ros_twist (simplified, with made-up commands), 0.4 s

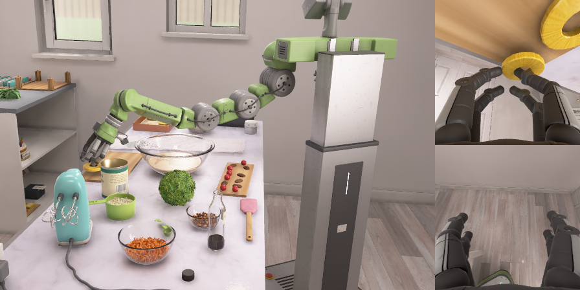R 479 -379 1151, 64 -30 -71, -42 -91 0, 126, tips 18 -74 147, 18 74 147, -18 74 147, -18 -74 147. L 100 955 966, -3 59 -81, -100 -4 0, 17, tips 18 17 146, 18 -16 146, -18 -13 145, -18 12 145. Base. Camera -1472 1184 1519, 86 -40 -30, -42 -91 3

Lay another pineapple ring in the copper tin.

right_twist: {linear: {x: -0.001, y: -0.001, z: 0.000}, angular: {x: 0.00, y: 0.00, z: 0.00}}
right_gripper: {position: 0.126}
right_thumb: {thumb_x: 0.000, thumb_y: 0.000, thumb_z: 0.000}
right_index: {index_x: 0.000, index_y: 0.000, index_z: 0.000}
right_middle: {middle_x: 0.000, middle_y: 0.000, middle_z: 0.000}
right_ring: {ring_x: 0.000, ring_y: 0.000, ring_z: 0.000}
left_twist: {linear: {x: 0.167, y: -0.109, z: 0.072}, angular: {x: 0.01, y: 0.00, z: -0.26}}
left_gripper: {position: 0.002}
left_thumb: {thumb_x: 0.000, thumb_y: 0.000, thumb_z: 0.000}
left_index: {index_x: 0.000, index_y: 0.000, index_z: 0.000}
left_middle: {middle_x: 0.000, middle_y: 0.000, middle_z: 0.000}
left_ring: {ring_x: 0.000, ring_y: 0.000, ring_z: 0.000}
cmd_vel: {linear: {x: 0.000, y: 0.000}, angular: {z: 0.000}}
